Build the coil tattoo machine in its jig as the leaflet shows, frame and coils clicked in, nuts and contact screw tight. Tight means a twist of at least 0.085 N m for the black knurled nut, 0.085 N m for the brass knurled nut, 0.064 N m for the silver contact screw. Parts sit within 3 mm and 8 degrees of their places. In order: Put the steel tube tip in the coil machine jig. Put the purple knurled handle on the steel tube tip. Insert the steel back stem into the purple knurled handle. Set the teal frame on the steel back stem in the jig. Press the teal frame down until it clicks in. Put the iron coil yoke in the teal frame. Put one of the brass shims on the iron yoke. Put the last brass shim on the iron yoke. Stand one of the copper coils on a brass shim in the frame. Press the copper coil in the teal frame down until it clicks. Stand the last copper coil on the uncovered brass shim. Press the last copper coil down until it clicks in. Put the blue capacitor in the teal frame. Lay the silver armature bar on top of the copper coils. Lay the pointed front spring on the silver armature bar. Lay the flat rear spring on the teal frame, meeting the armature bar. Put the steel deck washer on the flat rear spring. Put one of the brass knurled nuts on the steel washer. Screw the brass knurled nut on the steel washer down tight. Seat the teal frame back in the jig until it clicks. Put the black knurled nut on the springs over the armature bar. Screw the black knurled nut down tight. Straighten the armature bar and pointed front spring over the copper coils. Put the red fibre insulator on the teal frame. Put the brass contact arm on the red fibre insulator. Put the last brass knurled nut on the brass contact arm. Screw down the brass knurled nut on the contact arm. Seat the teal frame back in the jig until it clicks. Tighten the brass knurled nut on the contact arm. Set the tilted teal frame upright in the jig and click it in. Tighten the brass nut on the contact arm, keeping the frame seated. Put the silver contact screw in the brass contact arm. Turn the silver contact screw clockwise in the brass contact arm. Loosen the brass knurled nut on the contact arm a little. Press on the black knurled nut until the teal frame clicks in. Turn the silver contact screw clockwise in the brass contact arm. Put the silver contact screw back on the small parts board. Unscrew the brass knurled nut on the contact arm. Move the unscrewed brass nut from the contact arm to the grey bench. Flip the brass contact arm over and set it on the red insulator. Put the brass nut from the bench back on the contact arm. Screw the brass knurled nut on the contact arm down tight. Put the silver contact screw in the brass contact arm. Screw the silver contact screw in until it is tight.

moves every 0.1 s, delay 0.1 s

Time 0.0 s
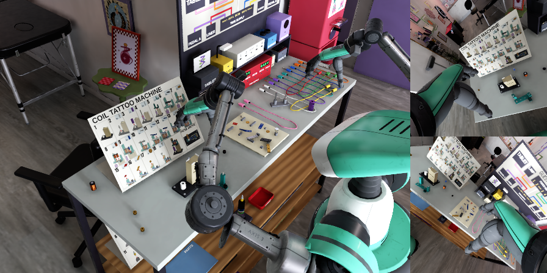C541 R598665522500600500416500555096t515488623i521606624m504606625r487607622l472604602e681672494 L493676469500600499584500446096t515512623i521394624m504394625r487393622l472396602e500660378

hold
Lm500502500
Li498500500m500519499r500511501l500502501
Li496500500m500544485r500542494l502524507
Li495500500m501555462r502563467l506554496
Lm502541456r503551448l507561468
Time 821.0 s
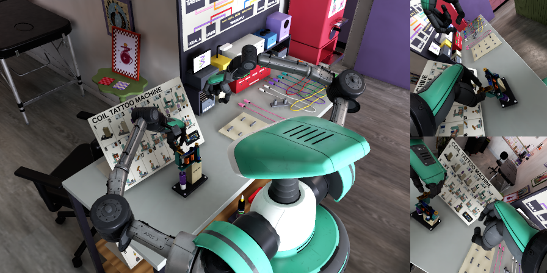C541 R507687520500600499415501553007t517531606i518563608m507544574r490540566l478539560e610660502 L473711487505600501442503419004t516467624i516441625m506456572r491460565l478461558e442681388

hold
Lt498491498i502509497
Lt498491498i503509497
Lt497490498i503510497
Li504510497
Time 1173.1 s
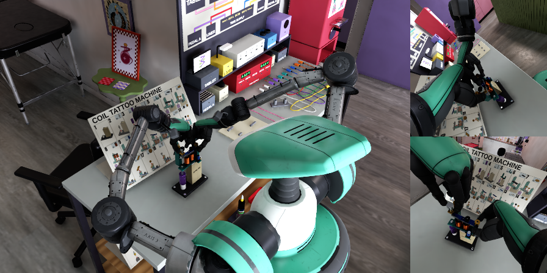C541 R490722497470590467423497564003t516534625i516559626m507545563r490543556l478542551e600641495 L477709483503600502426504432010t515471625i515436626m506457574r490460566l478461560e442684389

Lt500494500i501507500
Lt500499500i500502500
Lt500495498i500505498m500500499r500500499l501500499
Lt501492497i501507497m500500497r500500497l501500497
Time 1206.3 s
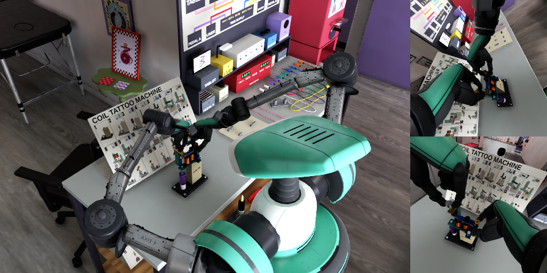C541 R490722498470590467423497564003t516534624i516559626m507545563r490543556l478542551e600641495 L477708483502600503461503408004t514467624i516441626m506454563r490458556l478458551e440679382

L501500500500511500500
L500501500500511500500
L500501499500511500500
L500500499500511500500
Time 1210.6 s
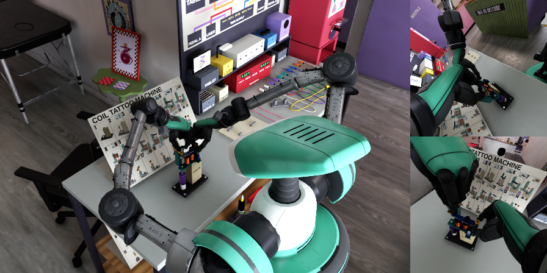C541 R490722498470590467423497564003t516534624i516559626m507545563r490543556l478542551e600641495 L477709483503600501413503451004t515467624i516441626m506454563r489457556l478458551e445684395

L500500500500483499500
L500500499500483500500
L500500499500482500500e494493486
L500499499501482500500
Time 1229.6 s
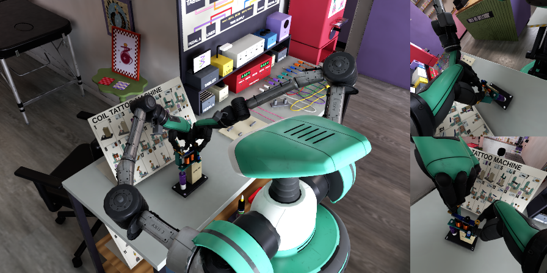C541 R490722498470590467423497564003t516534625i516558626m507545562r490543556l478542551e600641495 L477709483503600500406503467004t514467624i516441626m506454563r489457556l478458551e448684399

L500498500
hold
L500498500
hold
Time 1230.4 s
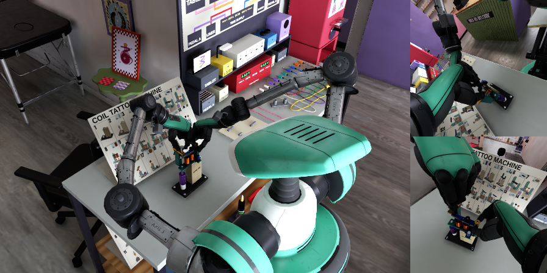C541 R490722498470590467423497564003t516534625i516558626m507545562r490543556l478542551e600641495 L477709483503600500407503464004t514467624i516441626m506454563r489457556l478458551e448684399

L500499499500480500500
L500498499500480500500
L500498500500480500500
L500499500500480500500
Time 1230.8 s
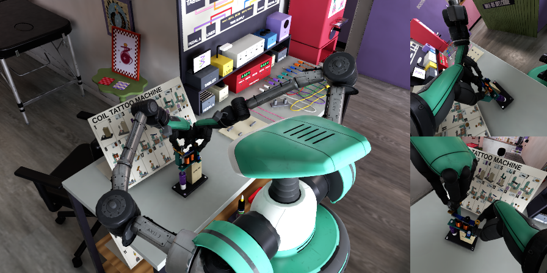C541 R490722498470590467423497564003t516534625i516558626m507545562r490543556l478542551e600641495 L477708483503600500419502442004t514467624i516441626m506454563r489457556l478458551e445683393

L500499500500480500500
L500499499500480500500
L500498499501480500500e494491485
L500499500501480500500t503488497i502512496
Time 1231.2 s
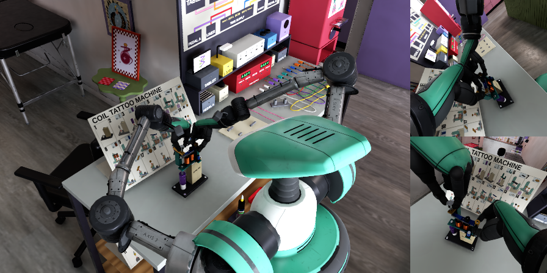C541 R490722498470590467423497564003t516534625i516558626m507545562r490543556l478542551e600641495 L477708483502600501438502422004t514467624i516441626m506454563r489457556l478458551e442681388

L500498500500481500500
L500499500500482500500
L500499500500488500500
hold
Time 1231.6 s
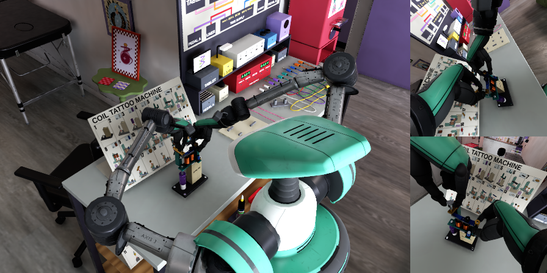C541 R490722498470590467423497564003t516534625i516558626m507545562r490543556l478542551e600641495 L477708484502600502460502408004t516467625i516441626m506454563r489457556l478458551e440677383

hold
hold
L501498499
L501497499
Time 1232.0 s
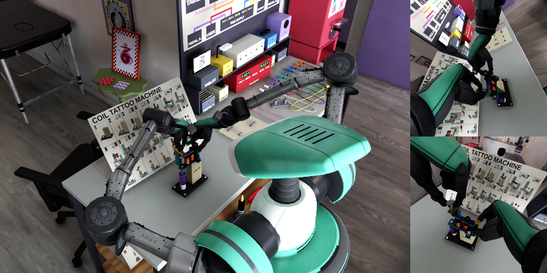C541 R490722498470590467423497564003t516534625i516558626m507545562r490543556l478542551e600641495 L477708484502600502462502408004t516467625i516441626m506454563r489457556l478458551e440677383

L500496499
L500497500
L500496500t501488496
L500496500
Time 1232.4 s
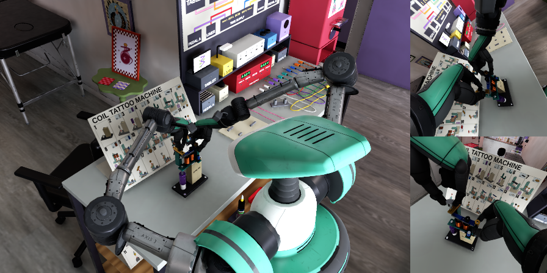C541 R490722498470590467423497564003t516534625i516558626m507545562r490543556l478542551e600641495 L477707483502600502462502408004t516467625i516441626m506454563r489457556l478458551e440677383

hold
hold
hold
L501500499
L501500498
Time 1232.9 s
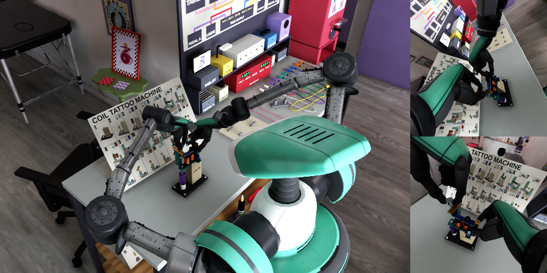C541 R490722498470590467423497564003t516534625i516558626m507545562r490543556l478542551e600641495 L477706484502600502462502408004t515467624i516441626m506454563r489457556l478458551e441676383

hold
L500501499
hold
L500502500
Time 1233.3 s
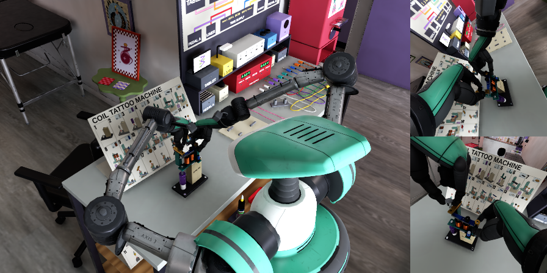C541 R490722498470590467423497564003t516534625i516558626m507545562r490543556l478542551e600641495 L477706483502600502462502408004t515467624i516441626m506454563r489457556l478458551e440676383

L500502500
L500503500
L501502499
L501502499
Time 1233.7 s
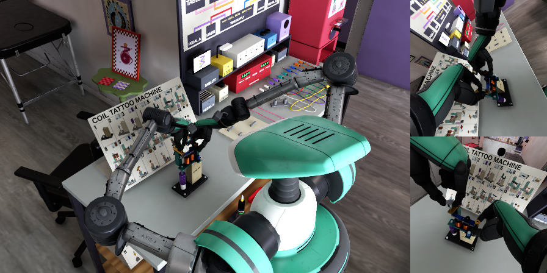C541 R490722498470590467423497564003t516534625i516558626m507545562r490543556l478542551e600641495 L477707483502600502462502408004t515467624i516441626m506454563r489457556l478458551e440677383

L500502499
L500503500
Rt502522492
hold
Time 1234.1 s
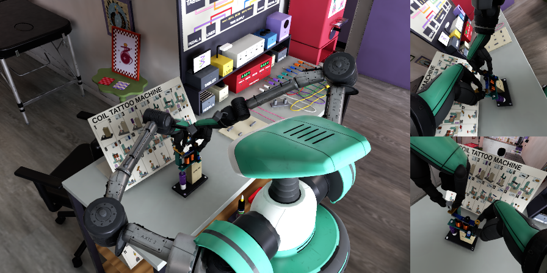C541 R490722498470590467423497564003t516534625i516558626m507545562r490543556l478542551e600641495 L477709483502600502462502408004t515467624i516441626m506454563r489457556l478458551e440678383

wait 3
L500500500
hold
L500501499
hold
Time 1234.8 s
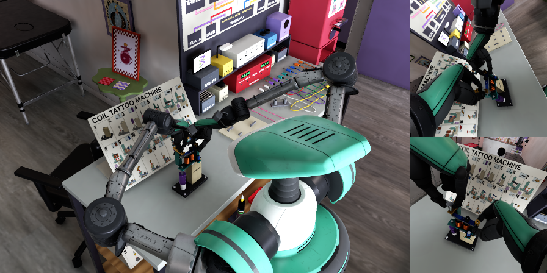C541 R490722497470590467423497564003t515534625i516558626m507545562r490543556l478542551e600641495 L477709483502600502462502408004t515467624i516441626m506454563r489457556l478458551e440678383

hold
L500500500
hold
hold
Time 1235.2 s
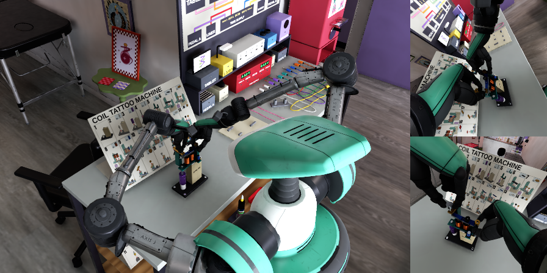C541 R490721497470590467423497564003t515534625i516559626m507545562r490543556l478542551e600641495 L477709483502600502462502408004t515467624i516441626m506454563r489457556l478458551e440678383

hold
Lt501497499i501503499m500500501r500500501l500500501
Lt500504500i500496500m500500502r500501502
Lt500504500i500495500m500500503r500501503l500501502
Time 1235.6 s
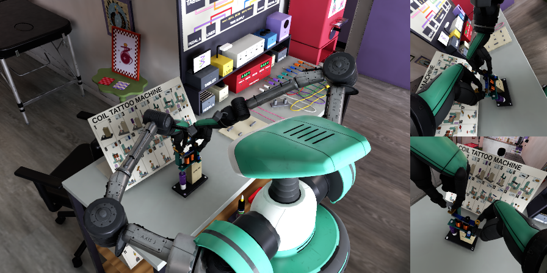C541 R490722497470590467423497564003t515534625i516559626m507545562r490543556l478542551e600641495 L477709483502600502462502408006t515468624i516440626m506454564r490458557l478458551e440678383

Ll501501502
Lt501502500i499498500m500500502r500500502
Lm500500502l501500501
Lt501499500i499501500r500500501l500500501
Lt500496499i500505499m500500502r500500501l500500501
Lt500491499i501510499r500500501l500500501
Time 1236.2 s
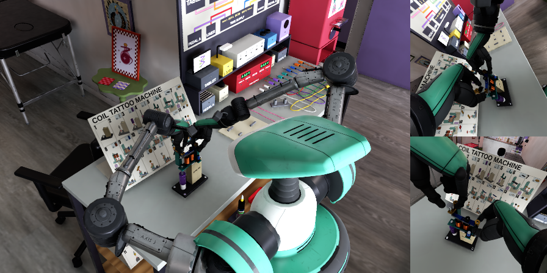C541 R490722497470590467423497564003t515534625i516559626m507545562r490543556l478542551e600641495 L477709483502600502462502408011t516471624i515436626m506455567r490458560l478459554e440678383

Lt501488498i502512498r500500501
Lt499490498
Lt498491498i502510497r500500501l501500501
Lt497491498i502510497
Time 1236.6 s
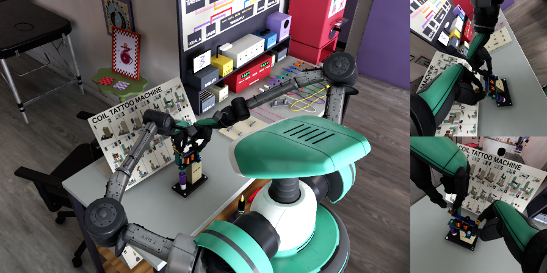C541 R490721497470590467423497564003t515534625i516559626m507545562r490543556l478542551e600641495 L477709483502600502462502408004t515467624i516441626m506455569r490458561l478459555e440678383

Lt498490498i503510497m500500501
Lt498489498i504510497
Li504511497
Lt499488498i503511497
